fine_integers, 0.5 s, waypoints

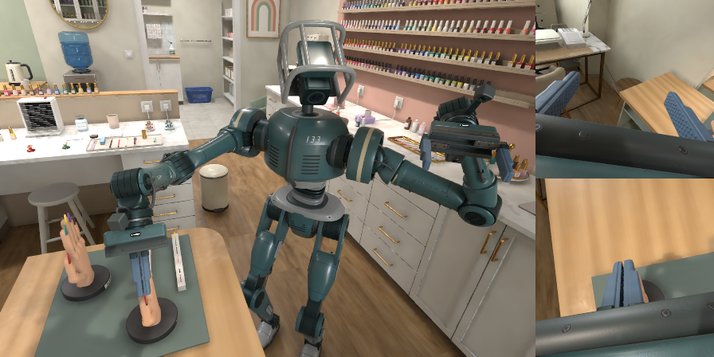R 690 -63 185, 40 44 -81, 74 -67 0, 1. L 378 423 444, 97 11 -23, 10 -99 -2, 110. Base. Camera 957 333 652, -79 -40 -46, -47 88 3
69024,-6313,18547,-25352,-11165,-8244,138,37762,42312,44364,-23977,-1030,-18967,11000,0,0,0

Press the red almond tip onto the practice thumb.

69009,-6357,16563,-25361,-11158,-8243,21,37762,42312,44363,-23977,-1031,-18968,11000,6,-2,3
